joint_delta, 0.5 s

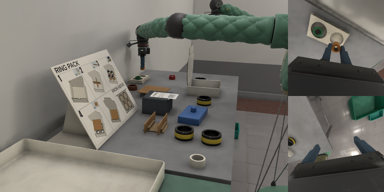R joints 46 75 -26 113 -92 113 -148, 626 -553 248, 0 0 -100, 0 -100 0, 110. L joints 92 5 -101 57 98 -82 71, 964 -107 87, 0 0 -100, 34 -94 0, 27. Torso joints 604. Base. Camera 200 1559 457, 39 -87 -29, -91 -41 1

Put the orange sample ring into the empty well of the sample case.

R501500500500501501500500 L492493487483503514489492 B500500500
